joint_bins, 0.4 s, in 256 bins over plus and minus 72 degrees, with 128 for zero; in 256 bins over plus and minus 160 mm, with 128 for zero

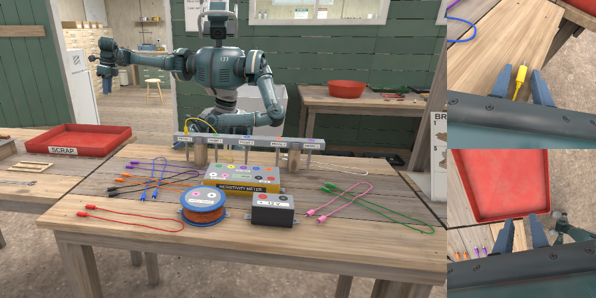R joints 107 63 -89 92 -91 108 103, 468 -404 257, 4 -17 -99, -97 -24 0, 26. L joints 49 29 -78 103 -138 35 14, 453 -70 15, 37 -73 -58, -89 -45 0, 32. Torso joints 417. Base. Camera 1563 541 539, -87 -29 -40, -32 95 0

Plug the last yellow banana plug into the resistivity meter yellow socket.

128 128 128 128 128 128 128 60 128 128 128 128 128 128 128 3 128 128 128 128
